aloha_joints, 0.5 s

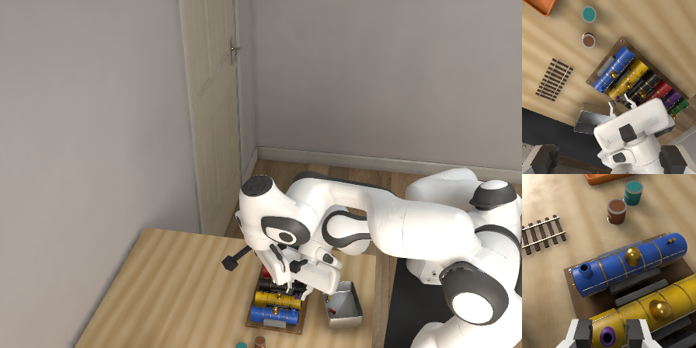R joints -48 -68 92 137 127 68 85, 427 94 68, 21 71 -67, 96 -28 0, 26. L joints 12 -24 1 130 12 72 54, 475 227 288, 0 -20 -98, 70 -70 14, 80. Camera 169 1212 1248, 25 -79 -56, -96 -30 -2
[0.208, -0.420, 0.019, 2.270, 0.214, 1.257, 0.938, 1.00, -0.837, -1.191, 1.611, 2.398, 2.225, 1.193, 1.491, 0.32]

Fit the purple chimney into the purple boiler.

[0.208, -0.420, 0.019, 2.270, 0.214, 1.257, 0.938, 1.00, -0.837, -1.204, 1.619, 2.398, 2.239, 1.192, 1.497, 0.06]
